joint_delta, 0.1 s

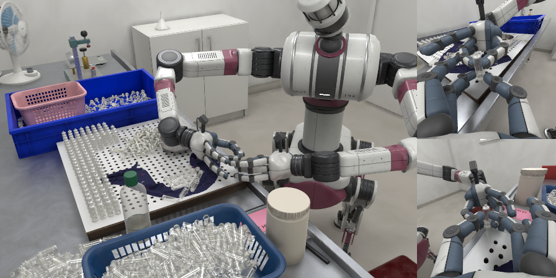R joints 137 69 59 98 12 -50 -26, 678 -214 99, 22 97 -10, 98 -22 3, 5, tips 0 -12 144, 23 78 145, 0 11 146, -23 78 145. L joints 108 15 99 79 -38 -36 6, 670 -195 70, -11 -98 -19, -98 15 -16, 11, tips 0 3 141, 23 -62 147, 0 -26 148, -23 -40 147. Torso joints 16. Camera 1611 30 676, -83 -29 -48, -31 95 -4

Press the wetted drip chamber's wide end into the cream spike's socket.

R504501498502497502505495t500523487i500500500m500466479r500500500 L501498500499500499501489t500498499i500500500m500506499r500500500
